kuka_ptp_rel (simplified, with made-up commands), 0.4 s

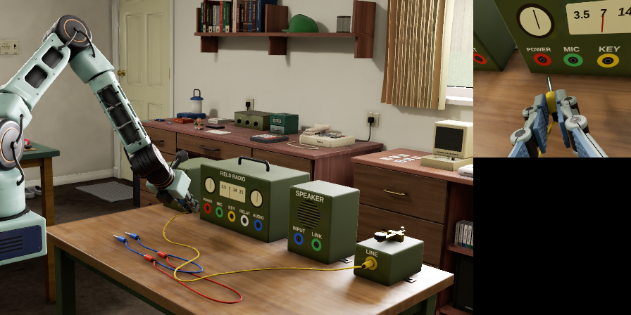R joints -35 50 -39 125 143 54 40, 615 83 80, 73 30 -62, 38 -92 0, 12. Torso joints 318. Base. Camera -381 -1200 541, 66 73 -19, 74 -67 2

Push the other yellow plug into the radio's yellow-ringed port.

PTP_REL {A1 -0.84, A2 2.06, A3 -0.15, A4 -0.89, A5 13.20, A6 -7.26, A7 1.82}
GRIP(0.0)
